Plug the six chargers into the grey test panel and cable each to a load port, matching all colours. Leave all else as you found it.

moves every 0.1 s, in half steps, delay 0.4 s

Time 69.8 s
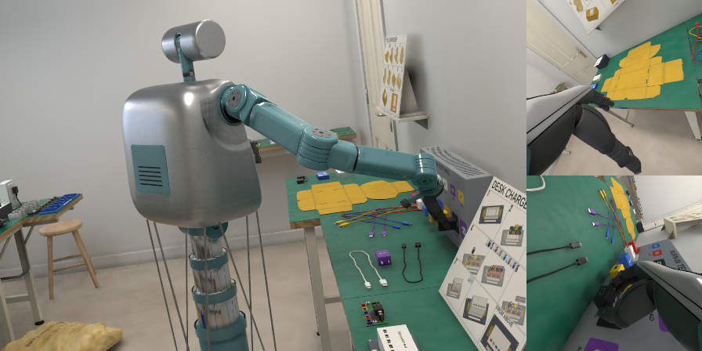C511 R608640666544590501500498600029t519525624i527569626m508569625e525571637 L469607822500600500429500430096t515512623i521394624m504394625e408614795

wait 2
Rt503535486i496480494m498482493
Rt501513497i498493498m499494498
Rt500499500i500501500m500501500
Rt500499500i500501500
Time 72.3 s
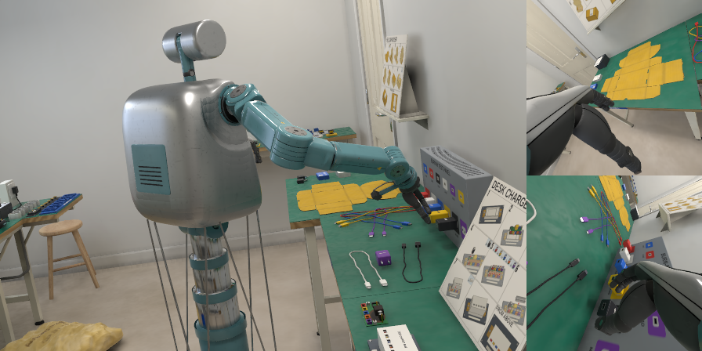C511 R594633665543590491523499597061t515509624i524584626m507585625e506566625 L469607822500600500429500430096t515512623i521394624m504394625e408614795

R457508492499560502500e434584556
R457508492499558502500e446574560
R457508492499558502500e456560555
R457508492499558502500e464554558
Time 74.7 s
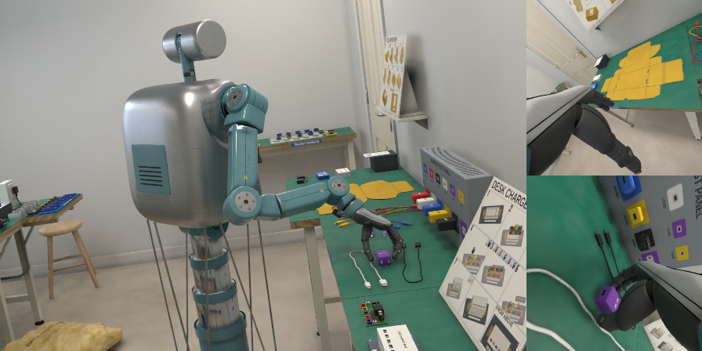C511 R561656660498591458600501497047t516516624i524578626m507577625e471605654 L470607822500600500429500430096t515512623i521394624m504394625e408614795

Rt499504500i500493500m500495500
Rt500504500i500493500m500495500
Rt500505499i499497499m500498499
R500496500t502515497i499494498m499495498
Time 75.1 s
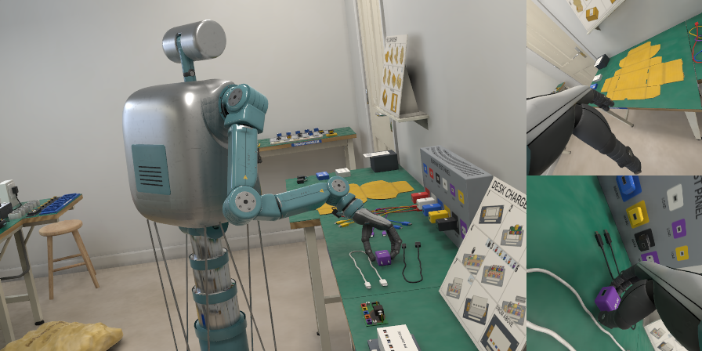C511 R561656660498591458600501497037t516520624i524571626m507572625e470605654 L470607822500600500429500430096t515512623i521394624m504394625e408614795

R503474500500498500500t502524493i498490496m499491496
R504450498500492500500t503526493i499488497m499489496
R514446490500474500500i498486496m500488495
R524456487500456500500t502525493
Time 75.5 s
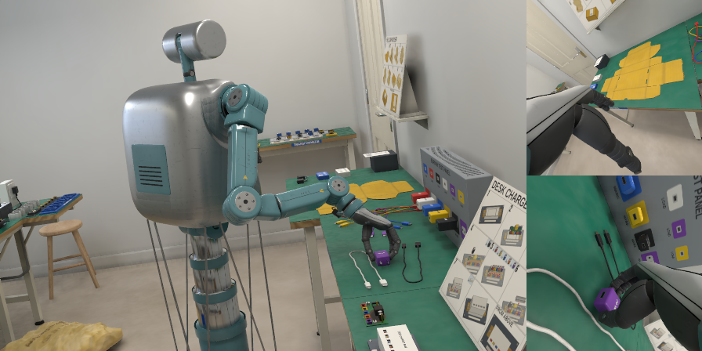C511 R561655660498591458600501497033t515521625i524568626m507569626e470605654 L470607822500600500429500430096t515512623i521394624m504394625e408614795

R532470483500446500500
R533482484500442500500m499488496
R534490483500440500500
R533492481502440501500
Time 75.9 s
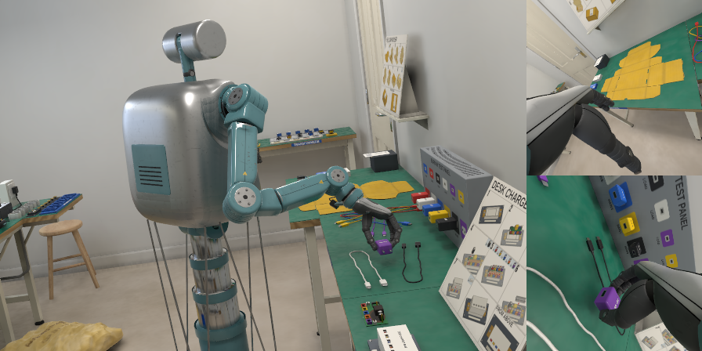C511 R564646658504591458600501510031t515523624i524568626m506568625e471602648 L469607822500600500429500430096t515512623i521394624m504394625e408614795

R533492481502442501500e545412443
R532494483502442501500e549420459
R529492484501450498500e557418467
R525494486501458498500e561424477
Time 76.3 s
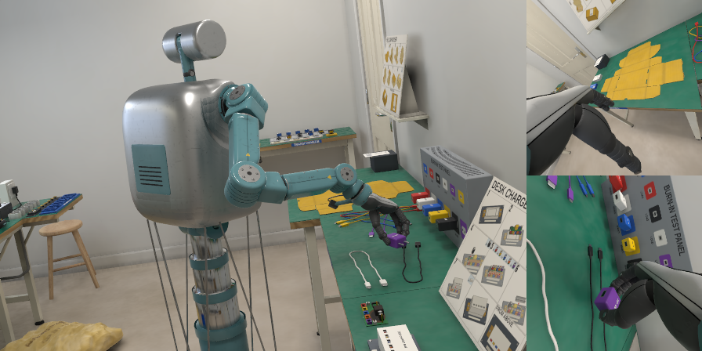C511 R571643655521590463586501550030t515523624i523568625m506568625e476586632 L470607822500600500429500430096t515512623i521394624m504394625e408614795

R522496486500462500500e546456491
R525494486499462502500e523510506
R528492485500456500500e508556520
R529492486503452500500e518566527
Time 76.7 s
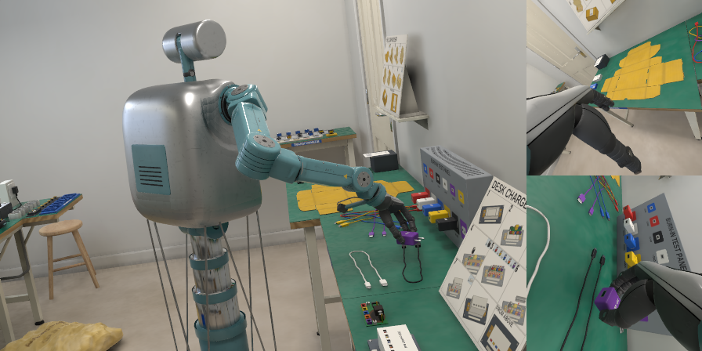C511 R578641652533591474561501579030t515523624i523568625m506568625e488567622 L470607822500600500429500430096t515512623i521394624m504394625e408614795

R534496487502450501500e545548529
R544496487500452500500e571522528
R554498489500462500500
R556502493500474500500
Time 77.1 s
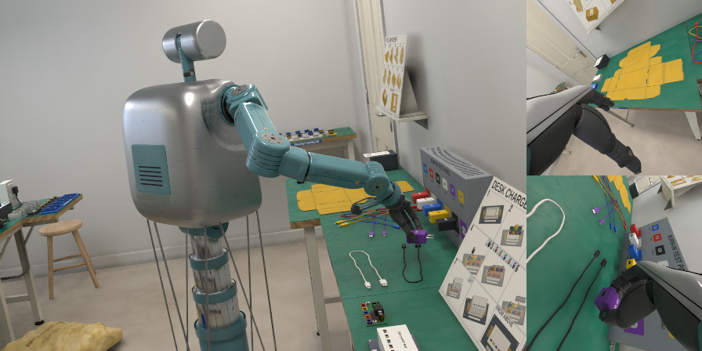C511 R584640649539591484535501594030t515523624i523568625m506568625e494567622 L469607822500600500429500430096t515512623i521394624m504394625e408614795

R551504494498488499500
R537504496
R518502498
hold
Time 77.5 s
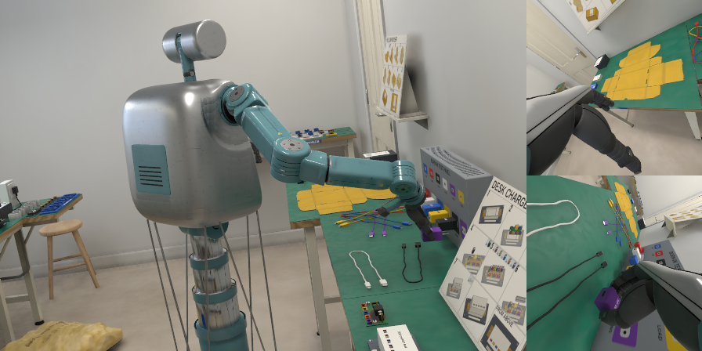C511 R594640647541591498505500600030t515523624i523568625m506568625e507574628 L470607822500600500429500430096t515512623i521394624m504394625e408614795

hold
hold
hold
R504502501500498500500
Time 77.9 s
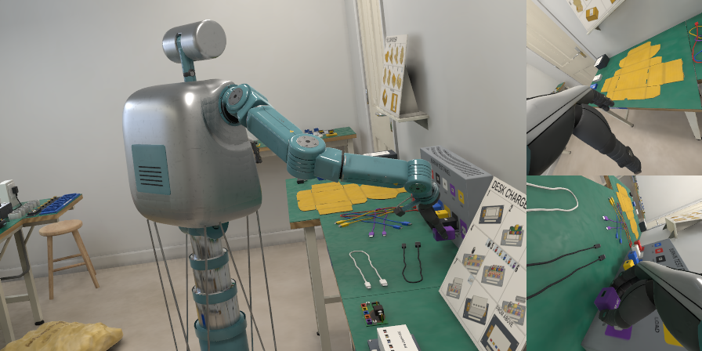C511 R600640647542591499502500600030t515523624i523568625m506568625e517574633 L470607822500600500429500430096t515512623i521394624m504394625e408614795

R506502502
R509500504498500499500
R508500503498500499500
R506500502
hold
R504500501t501525492
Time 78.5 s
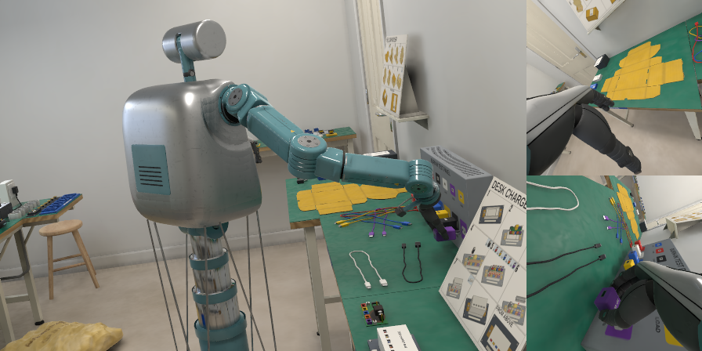C511 R601641647542591499501500600030t515523624i523568625m506568625e518574634 L470607822500600500429500430096t515512623i521394624m504394625e408614795

R506498499
R508498499
R507500500
hold
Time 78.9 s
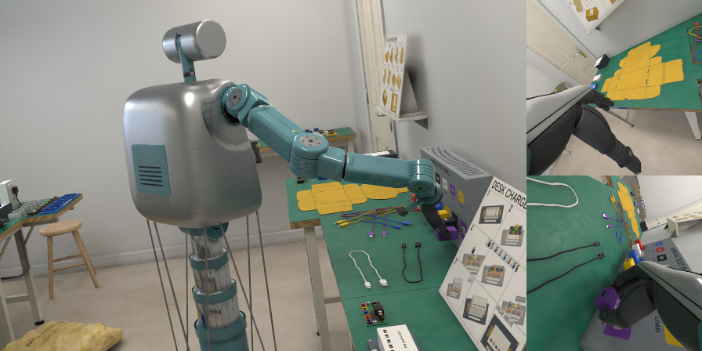C511 R602641647542591499501501600030t515523624i523568625m506568625e519574635 L470607822500600500429500430096t515512623i521394624m504394625e408614795

hold
hold
R506500499t503537486i498480494m499483493
R510498500t505545479i497476491m499478490
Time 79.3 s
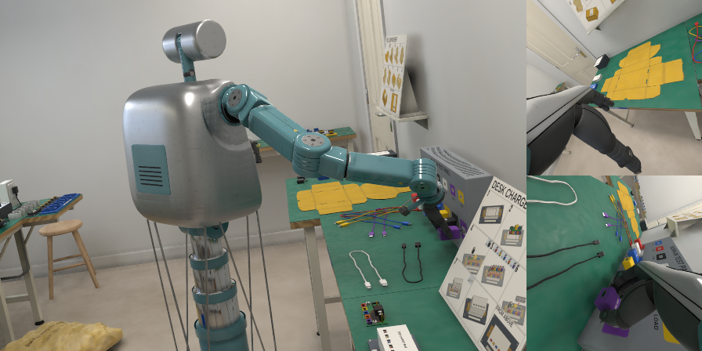C511 R603640647542591499501501600030t515523624i523568625m506568625e521574636 L470607822500600500429500430096t515512623i521394624m504394625e408614795

R513498502t505546479i497475491
R514496500t505546478i497474490m500477489
R517496500m500477490
R519496501
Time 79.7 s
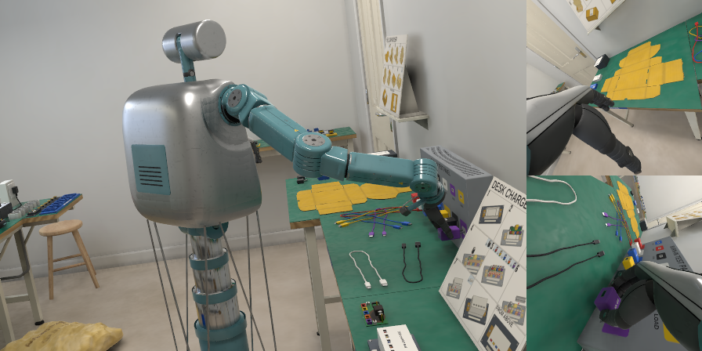C511 R604641647542591499501501600030t515523624i524568626m506568625e521574636 L469607822500600500429500430096t515512623i521394624m504394625e408614795

R516498502
R516496502
R518496503
R520496502
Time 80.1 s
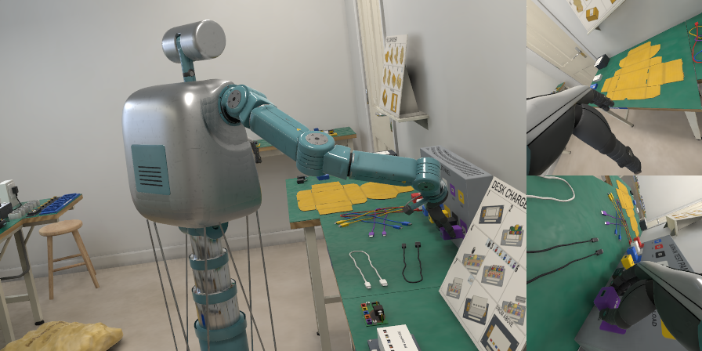C511 R606640647542591499501501600029t516523624i524567625m509568625e523574637 L469607822500600500429500430096t515512623i521394624m504394625e408614795

R523494502
R526494501
R527494500t503546478
R524496500
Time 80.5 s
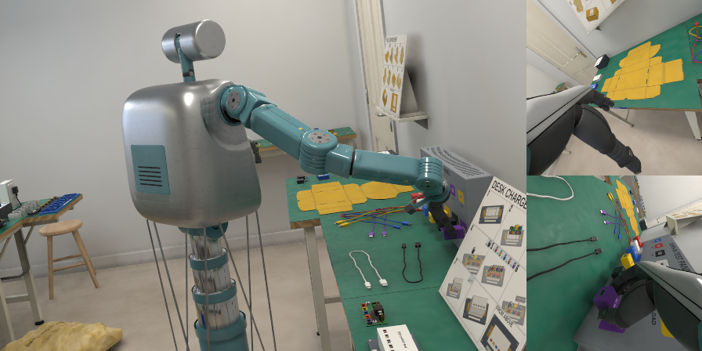C511 R607640647541591499501501600029t518524624i525568626m509568625e526574639 L469607822500600500429500430096t515512623i521394624m504394625e408614795

R523494502
hold
R516498502
R509500501
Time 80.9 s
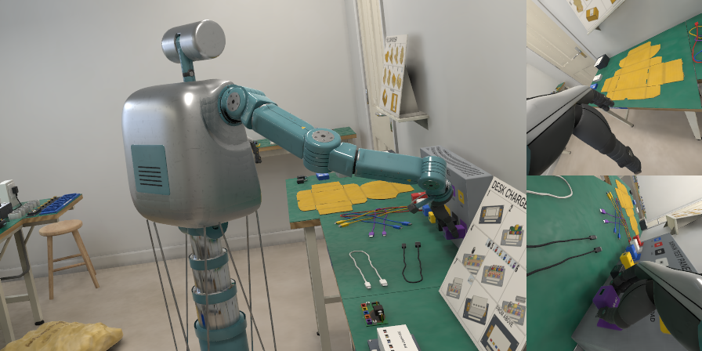C511 R608640647541591499500501600029t519524624i525568626m509568625e528573641 L469607822500600500429500430096t515512623i521394624m504394625e408614795

R502502501
R497502500
hold
hold
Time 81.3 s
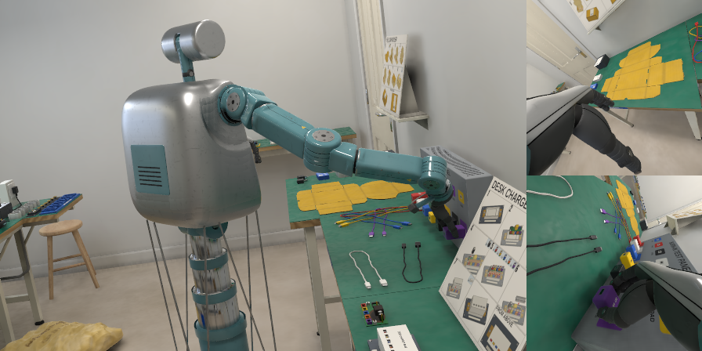C511 R608640647541591499500502600029t520524624i525568626m509568625e529573641 L469607822500600500429500430096t515512623i521394624m504394625e408614795

hold
R502502501t501526492i498487496m498488495
Rt501500500i500499500m500499500
Rt500499500i500501500m500501500
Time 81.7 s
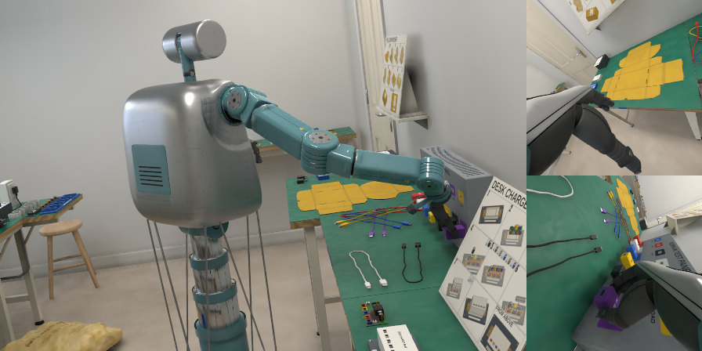C511 R608640647542591498501501600029t518523624i524568626m509568625e526574639 L469607822500600500429500430096t515512623i521394624m504394625e408614795

Rt500499500i500502500m500501500
Rt500499500i500502500m500502500
Rt500499500i500503500m500503500
Rt499493500i500507500m500509500
Rt498491500i499510500m499511500
Rt498493500m498508500
Rt498498500
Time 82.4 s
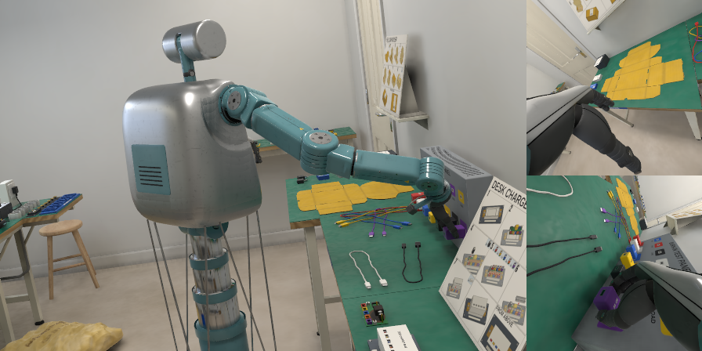C511 R608640647542591498501501600035t518520624i525570626m509570625e526574639 L469607822500600500429500430096t515512623i521394624m504394625e408614795

hold
hold
R491492499
R477478501e467484467
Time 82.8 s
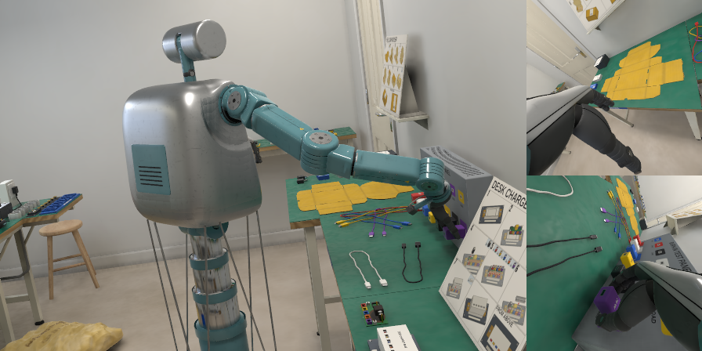C511 R608640647542591499501501600052t516513624i524579626m508580625e526574640 L470607822500600500429500430096t515512623i521394624m504394625e408614795

R460464501
R448452500
R450450499
R461458500
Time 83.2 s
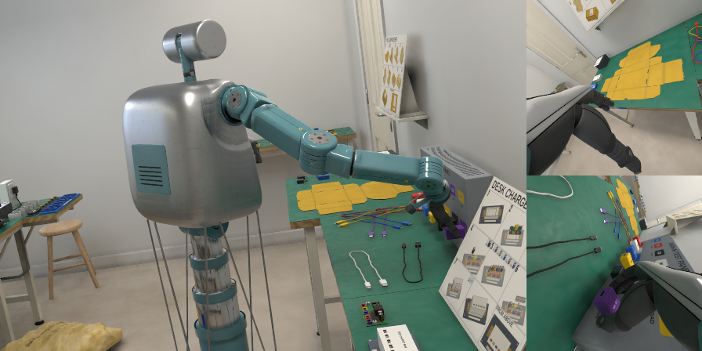C511 R607639647542591498501501600053t515513624i524581626m507581625e525574639 L470607822500600500429500430096t515512623i521394624m504394625e408614795

R476474500
R488488499
hold
hold
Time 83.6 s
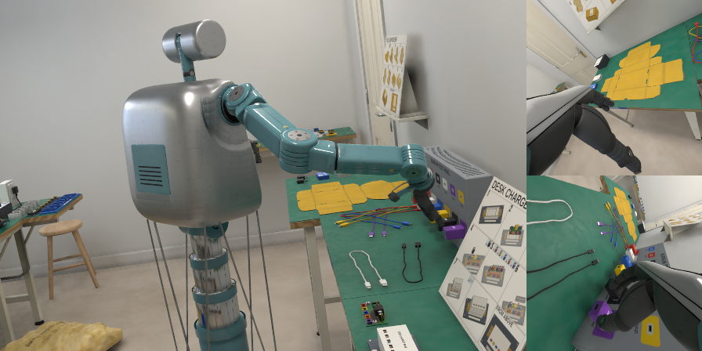C511 R597630647542591498501501600053t515513624i524581626m507581625e513569629 L469607822500600500429500430096t515512623i521394624m504394625e408614795

hold
Ri500501500m500499500
Rt500494501i498507501m499488495
Rt500485501i495516501m498471479
Rt500479499i494521498m499466460
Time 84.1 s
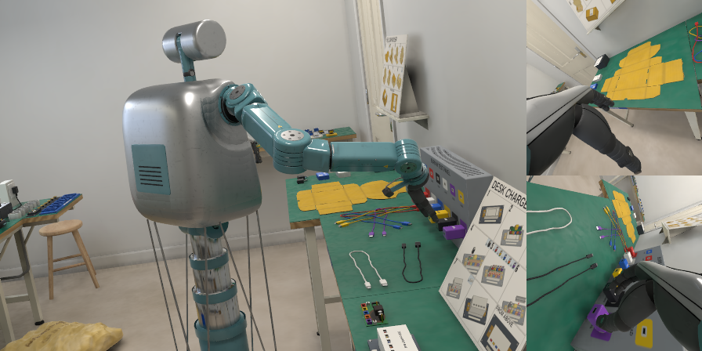C511 R594627647542591498501501600053t515513624i524581626m507581625e508568627 L470607822500600500429500430096t515512623i521394624m504394625e408614795

Rt500481498i493517497m501476457
Rm501490474
Ri498504499m501497490
Rm500500495
hold
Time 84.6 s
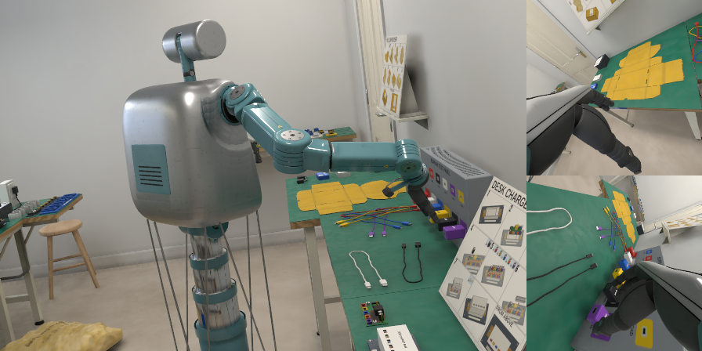C511 R595627647542591499501501600060t515500625i520596627m505553605e509568627 L470607822500600500429500430096t515512623i521394624m504394625e408614795

R500504514502504501500t500509501i500495501 L513488506501506498500e508494523
R496510537501510506500t500515501i500489501 L534468521502518494500e519482560
R492516563503520510500t500515499i500488501e490512500 L543446530504532491500e517466590
R489518588504528512500t500512494i500490499e492512501 L533426526505544486500e504454606
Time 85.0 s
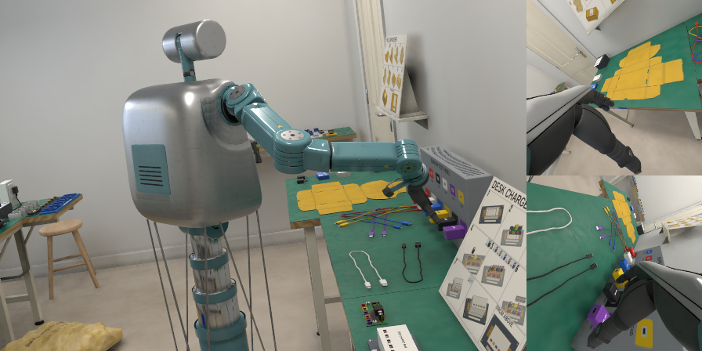C511 R595627647542591499501501600071t515488623i515606624m506543577e509568627 L470607822500600500429500430096t515512623i521394624m504394625e408614795

R488522604507532515500t500511487i500490491e504500501 L517410514507552483500e490444608
R487524613507536517500t501511485i500487484e522488503 L505402503507556480500e481436604
R486526617507538517500t501509488i501489484e529500511 L504404498505556482500e478432594
R486526620507538517500t501511493i501491490e539506520 L507410500504554483500e480430581
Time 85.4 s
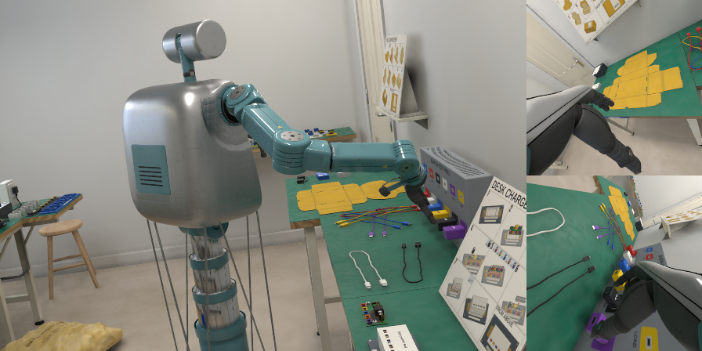C511 R594629654539592496509500600053t515501624i515594626m506543575e508569627 L475601826504600502421504439096t515512623i521394624m504394625e411610806

R488526618509538519500t501513497i501490496e548510529 L510422502506546485500e482438563
R487526616509538519500t501513499i501490499e550522537 L511440505504534488500e485448546
R487526616507538517500t501508500i501489500e540548550 L508464503501520491500e489466529
R488526614507538517500i501495500e528572564 L503484502e494486513
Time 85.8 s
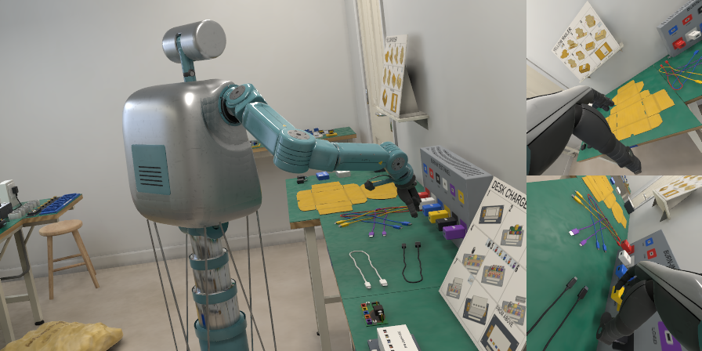C511 R591635677526596492533499594031t516515609i516579611m506543575e511569628 L478581827517599503405517474096t515512623i521394624m504394625e408597828

R487528616507538517500i501495500
R487528616507538517500t499496499i500497499 L500500500500502500500
R490534605508534516500t500504496i502489495m500500497
R491546586506526512500t500501500i500499500m500501500
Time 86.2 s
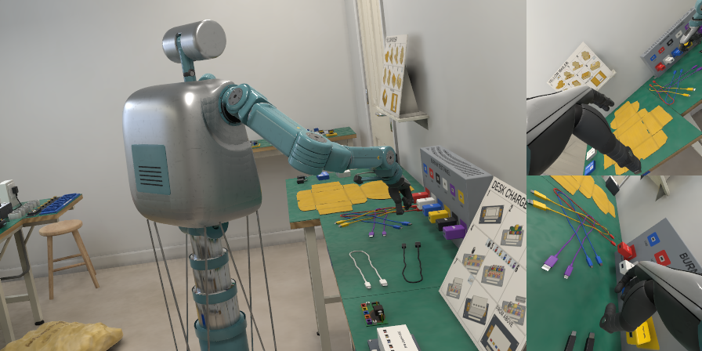C511 R587640702511599491557501582011t517529607i517567608m506543574e521574636 L481568828525597500403525499096t515512623i521394624m504394625e405586838

R492544556504518508500t501505499i501496499m500500499
R497522525t501499502i499505503m500500502 L500500500
Rt500499501m500500501
hold
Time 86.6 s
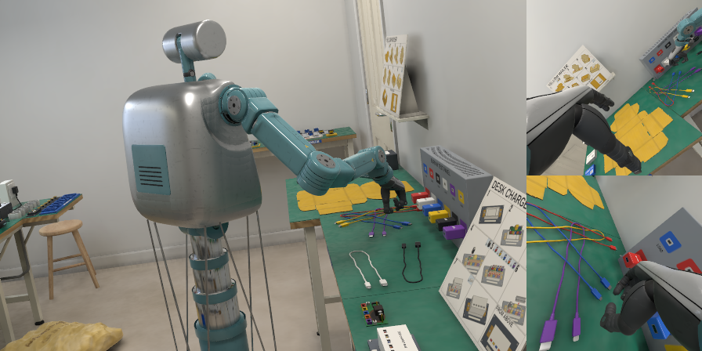C511 R584647726497600495577506564008t517529606i518561606m506543574e524592654 L481568828526597500403526501096t515512623i521394624m504394625e405586839

hold
hold
hold
hold
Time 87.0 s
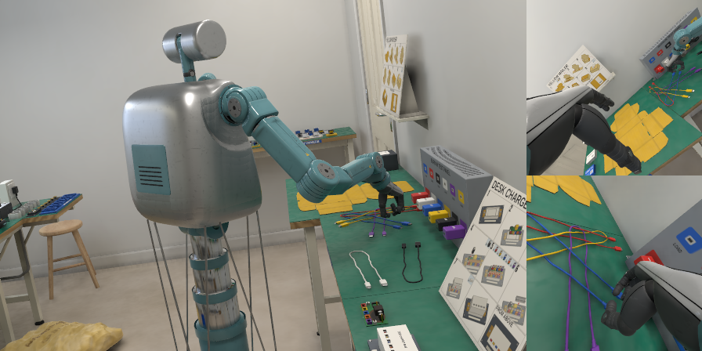C511 R583652733493600497581507558006t518532606i518561608m506543574e524597662 L481568828526597500403526501096t515512623i521394624m504394625e405586839

R500512500
R499530502
R499534502
hold
R500504500
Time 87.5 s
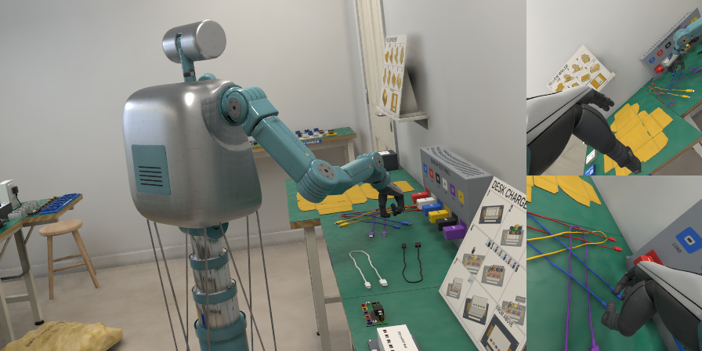C511 R583652733493600497581507558007t518531606i518563608m506544574e524597662 L481568828526597500403526501096t515512623i521394624m504394625e405586839

hold
hold
R502500501e489512509
Re470530525
